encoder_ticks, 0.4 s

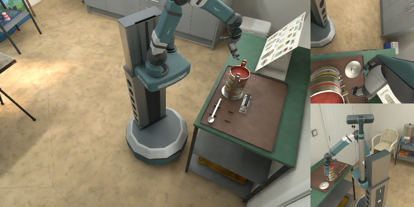R joints -70 13 114 35 -87, 252 438 993, 64 0 -77, -68 48 -56, 33, tips 15 13 124, 15 79 125, 6 43 73. Torso joints 599. Base. Camera 844 -477 1841, -53 30 -79, 54 84 -4
1248,2199,3340,2448,1056,33,15,13,124,15,79,125,6,43,73,599,0,0,2048

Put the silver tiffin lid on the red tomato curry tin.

1254,2261,3373,2236,1334,35,15,12,125,15,81,125,6,43,74,599,0,0,2048
